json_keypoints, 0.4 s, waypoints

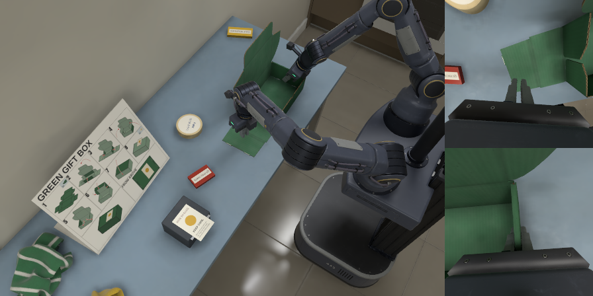R 548 -102 29, 44 1 -90, 3 -100 0, 9. L 529 263 78, 0 -1 -100, -34 -94 1, 8. Base. Camera 138 986 1284, 30 -44 -85, -83 -56 0
{"right": {"points": [494.8, -103.4, 136.5, 547.4, -87.8, 28.9, 548.3, -116.3, 29.0]}, "left": {"points": [529.2, 263.5, 198.3, 524.5, 249.7, 78.4, 533.9, 276.0, 78.2]}, "base": [0.0, 0.0, 0.000]}

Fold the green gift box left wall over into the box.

{"right": {"points": [495.3, -103.8, 135.1, 547.7, -89.9, 27.3, 548.5, -114.6, 27.3]}, "left": {"points": [535.8, 297.7, 157.9, 535.6, 287.3, 37.9, 536.6, 307.3, 37.9]}, "base": [0.0, 0.1, 0.000]}
